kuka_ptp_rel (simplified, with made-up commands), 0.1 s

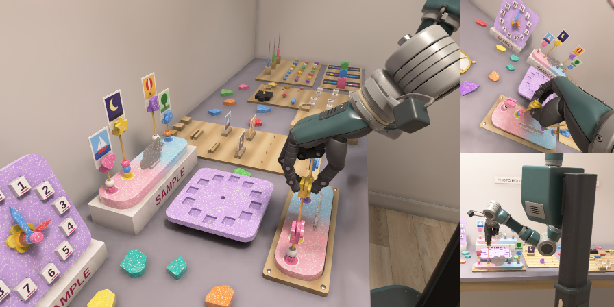R joints 21 -2 -47 110 -28 -115 67, 461 31 965, 5 -1 -100, 82 -58 5, 12, tips 14 34 123, 23 61 125, 5 61 124, -10 43 56, -22 41 51. Torso joints 801. Base. Camera 669 381 1255, -20 -83 -52, -97 23 1

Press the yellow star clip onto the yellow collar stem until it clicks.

PTP_REL {A1 0.12, A2 -0.06, A3 0.04, A4 0.18, A5 -0.03, A6 -0.26, A7 -0.18}
GRIP(0.0)
SET_thumb({thumb_x -2.0, thumb_y -7.9, thumb_z 4.0})
SET_index({index_x 1.0, index_y 4.1, index_z 1.0})
SET_middle({middle_x 0.0, middle_y 3.1, middle_z 2.0})
SET_ring({ring_x 0.1, ring_y 0.7, ring_z -0.9})
